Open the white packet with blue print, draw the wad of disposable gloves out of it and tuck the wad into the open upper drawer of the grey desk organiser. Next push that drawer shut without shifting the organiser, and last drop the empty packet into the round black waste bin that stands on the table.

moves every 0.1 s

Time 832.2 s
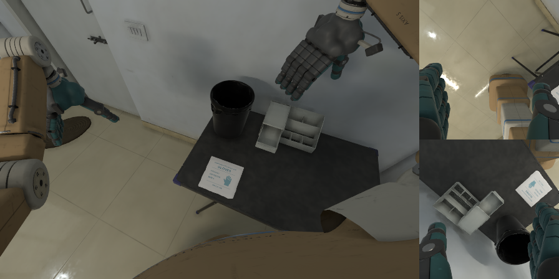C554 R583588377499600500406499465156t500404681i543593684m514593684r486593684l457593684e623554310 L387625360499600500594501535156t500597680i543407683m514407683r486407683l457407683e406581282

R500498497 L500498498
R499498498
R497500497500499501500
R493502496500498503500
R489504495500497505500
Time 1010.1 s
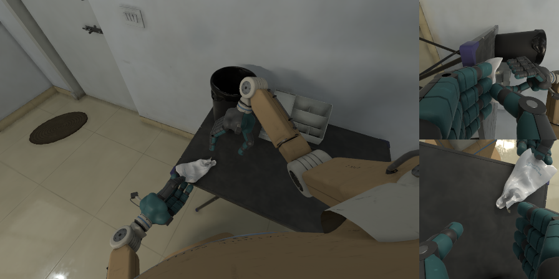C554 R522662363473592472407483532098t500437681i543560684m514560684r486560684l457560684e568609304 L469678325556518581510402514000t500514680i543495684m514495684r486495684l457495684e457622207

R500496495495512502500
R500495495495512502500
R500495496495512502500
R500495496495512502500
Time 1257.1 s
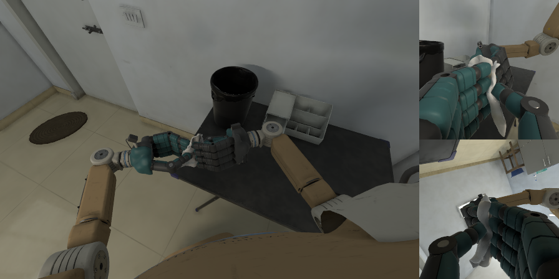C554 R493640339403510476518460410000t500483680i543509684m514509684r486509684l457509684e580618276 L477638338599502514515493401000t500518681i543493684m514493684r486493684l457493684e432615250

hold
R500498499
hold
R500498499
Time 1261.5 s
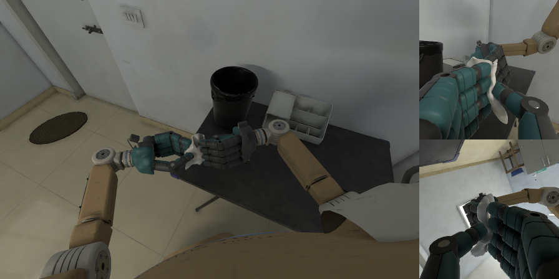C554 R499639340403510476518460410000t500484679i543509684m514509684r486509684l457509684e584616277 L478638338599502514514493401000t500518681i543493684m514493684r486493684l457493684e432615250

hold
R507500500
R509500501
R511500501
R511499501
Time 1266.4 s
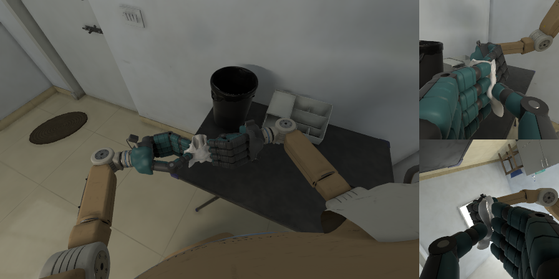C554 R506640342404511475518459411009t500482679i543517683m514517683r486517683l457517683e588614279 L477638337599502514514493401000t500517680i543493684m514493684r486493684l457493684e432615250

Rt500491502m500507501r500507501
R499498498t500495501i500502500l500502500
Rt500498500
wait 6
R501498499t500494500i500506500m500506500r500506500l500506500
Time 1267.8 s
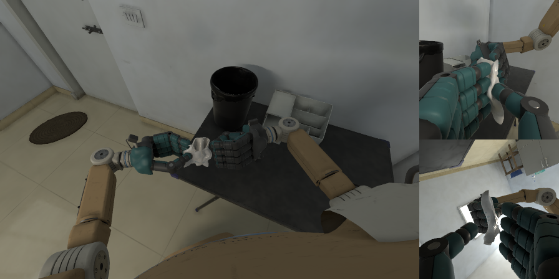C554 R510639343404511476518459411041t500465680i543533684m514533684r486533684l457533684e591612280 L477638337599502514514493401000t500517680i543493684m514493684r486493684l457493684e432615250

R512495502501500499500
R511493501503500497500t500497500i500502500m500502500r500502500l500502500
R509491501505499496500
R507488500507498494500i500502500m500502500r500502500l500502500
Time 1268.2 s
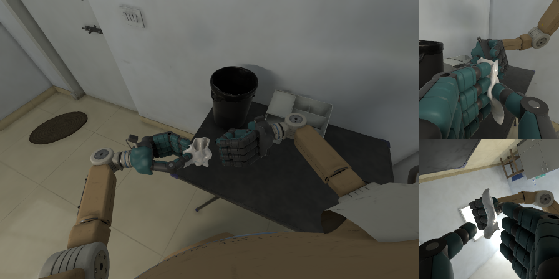C554 R515637344404516476517462409046t500463680i543534684m514534684r486534684l457534684e596610281 L477638337599502514514493401000t500517680i543493684m514493684r486493684l457493684e431615250

R505486500509498492500
R503484500510498490500
R502482499511498490500
R500482500511497490500t500498500i500502500m500502500r500502500l500502500
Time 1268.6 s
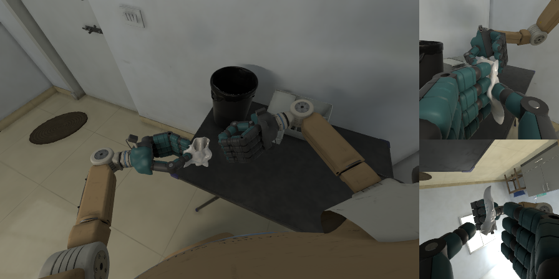C554 R517631345409533476515473405048t500462680i543535684m514535684r486535684l457535684e603605281 L477638337599502514514493401000t500517680i543493684m514493684r486493684l457493684e431615250

R498484500511497490500
R495484501510497490500t500498500
R494485501509497491500
R492485501509497491500
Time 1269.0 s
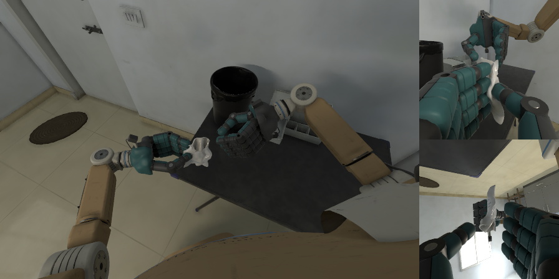C554 R515625346416550478517486402051t500460680i543537684m514537684r486537684l457537684e605602285 L477638337599502514514493401000t500517680i543493684m514493684r486493684l457493684e431615250

R490486502509497491500
R488486502508496491500
R488488502507496491500
R488488502506497492500
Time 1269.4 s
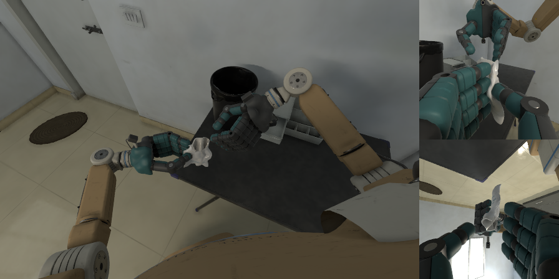C554 R511621347425563481521495402051t500460680i543537684m514537684r486537684l457537684e601602291 L477638337599502514514493401000t500517680i543493684m514493684r486493684l457493684e431615250

R487488502507497492500
R490490502506497494500
R495494500
hold
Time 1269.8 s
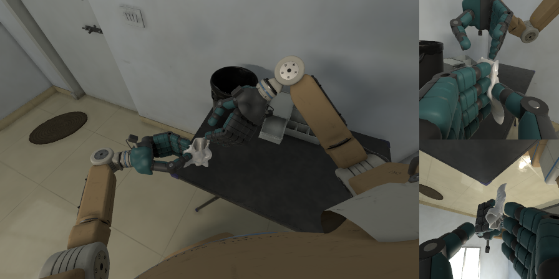C554 R508618349431571483524500403051t500460680i543537684m514537684r486537684l457537684e595603296 L477638337599502514514493401000t500517680i543493684m514493684r486493684l457493684e432615250

R500498498500500500500
hold
hold
hold
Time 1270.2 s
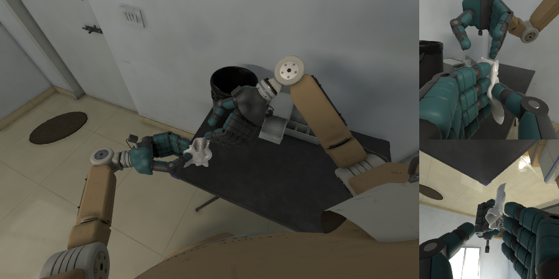C554 R508618349431571483524500403051t500460680i543537684m514537684r486537684l457537684e595603296 L477638337599502514514493401000t500517680i543493684m514493684r486493684l457493684e432615250

R496501498500500498500t500501500i500499500m500499500r500499500l500499500 L498498498500500503500
R493503496501499496500t500506499i500497499m500497499r500497499l500497499 L497497498499500506500
R491503495501499496500t500502500i500497500m500497500r500497500l500497500 L497497498499500508500
R491502495501499496500t500505499 L497497498499500507500
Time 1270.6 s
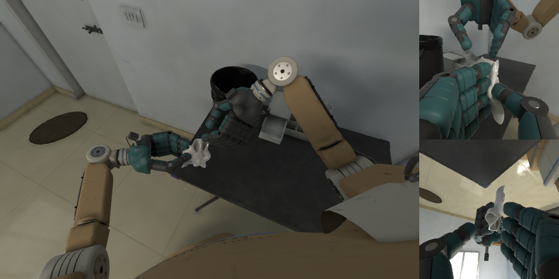C554 R505619347435574483525499403046t500463680i543535683m514535683r486535683l457535683e590606296 L476637337598512514515493401000t500517680i543493684m514493684r486493684l457493684e432616249

R491503496501499496500t500511497i500495499m500495499r500495499l500495499 L498497497499500507500
R491503496502499496500t500502500i500499500m500499500r500499500l500499500 L498497497499501507500
R491503495502499496500t500499501 L498497498500501507500
R491503495501500495500 L497497498500500507500
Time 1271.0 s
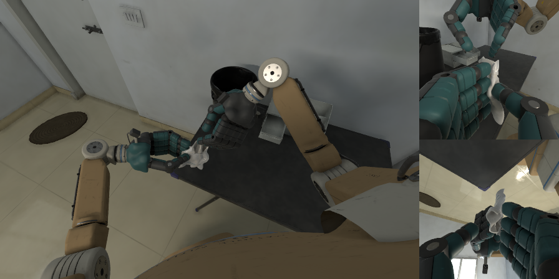C554 R501622346440578484526500404041t500466680i543533683m514533683r486533683l457533683e582609296 L475637337597522514515494401000t500517680i543493684m514493684r486493684l457493684e432616248

R491503496501500495500t500497501 L497497497499500507500
R492503496501499496500 L498497497499500507500
R492503496501499496500 L498497498499500507500
R492503496501499496500 L498497498499500506500
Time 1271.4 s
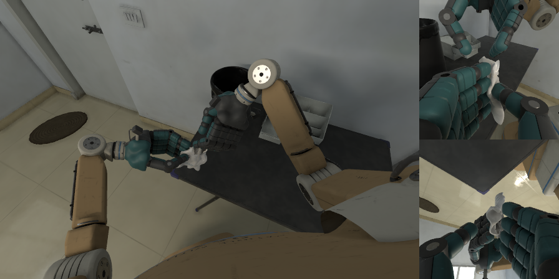C554 R498624345445582484527500404043t500464680i543533683m514533683r486533683l457533683e573612296 L474637336594533514517494402000t500517680i543493684m514493684r486493684l457493684e433617247

R494501497501500497500 L498497498499501504500
hold
hold
hold
hold
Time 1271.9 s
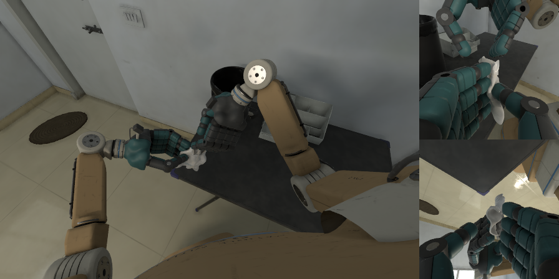C554 R497624345446583484527500404043t500464680i543533683m514533683r486533683l457533683e570613295 L474637336593535513516493402000t500517680i543493684m514493684r486493684l457493684e434616248

hold
R498501497t500501500i500499500m500499500r500499500l500499500
R497504496t500501500
R496505496t500500501
R495504496t500500501
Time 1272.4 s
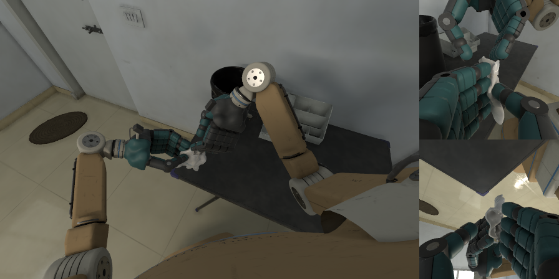C554 R496626344446583484527499404042t500465680i543532683m514532683r486532683l457532683e568614293 L474637336593535513516493401000t500517680i543493684m514493684r486493684l457493684e434616248

R496505496t500499500
R496505496t500500499
R496505495
R496504496
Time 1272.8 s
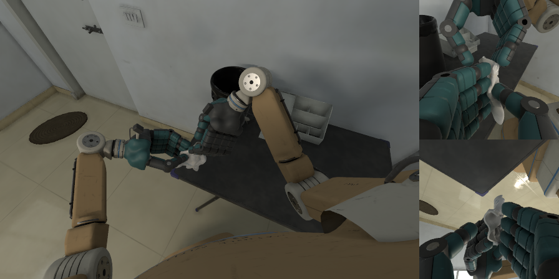C554 R495629343446583484527499404042t500465680i543532683m514532683r486532683l457532683e565616291 L474637336593535513516493402000t500517680i543493684m514493684r486493684l457493684e434616248

R498502497
hold
hold
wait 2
Rt500504500i500495500m500495500r500495500l500495500
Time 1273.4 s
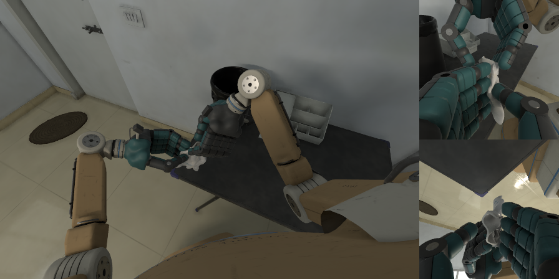C554 R494630342446583484527499404042t500465680i543532683m514532683r486532683l457532683e565616290 L474637336593535513516493402000t500517680i543493684m514493684r486493684l457493684e434616248

hold
hold
Rt500504500i500495500m500495500r500495500l500495500
hold
Rt500504500i500495500m500495500r500495500l500495500
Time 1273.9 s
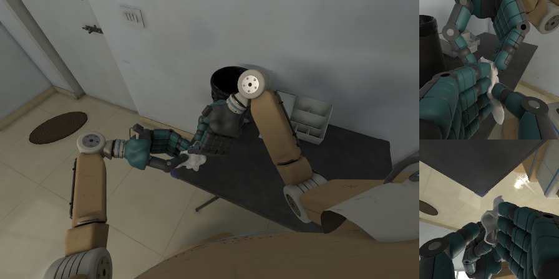C554 R494630342446583484527499404030t500469680i543525683m514525683r486525683l457525683e565616290 L474637336593535513516493402000t500517680i543493684m514493684r486493684l457493684e434616248

Ri500495500m500495500r500495500l500495500
Rt500503500
Rt500503501i500496500m500496500r500496500l500496500
Rt500503501i500496500m500496500r500496500l500496500
Rt500504500i500496500m500496500r500496500l500496500
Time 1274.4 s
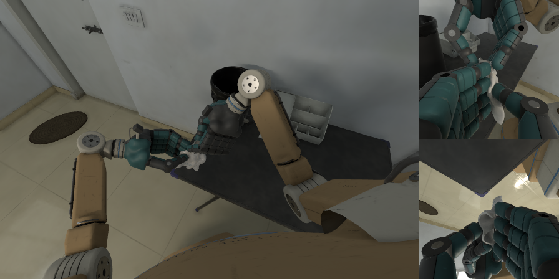C554 R494630342446583484527499404019t500473680i543519683m514519683r486519683l457519683e565616290 L474637336593535513516493402000t500517680i543493684m514493684r486493684l457493684e434616248

Rt500505500i500496500m500496500r500496500l500496500
Rt500505500i500496500m500496500r500496500l500496500
Rt500505500i500496500m500496500r500496500l500496500
Rt500505500i500495500m500495500r500495500l500495500
